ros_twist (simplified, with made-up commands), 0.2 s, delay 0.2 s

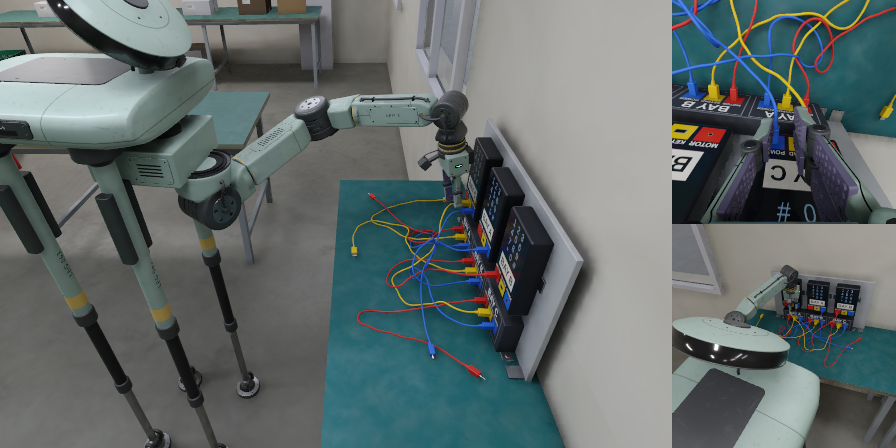R 813 192 177, 20 6 -98, -27 96 0, 21. Base. Camera 673 -767 777, -15 79 -59, 99 17 -2

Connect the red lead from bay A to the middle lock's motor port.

twist: {linear: {x: -0.186, y: 0.177, z: -0.060}, angular: {x: 0.02, y: 0.00, z: 1.49}}
gripper: {position: 0.021}
cmd_vel: {linear: {x: 0.000, y: 0.000}, angular: {z: 0.00}}
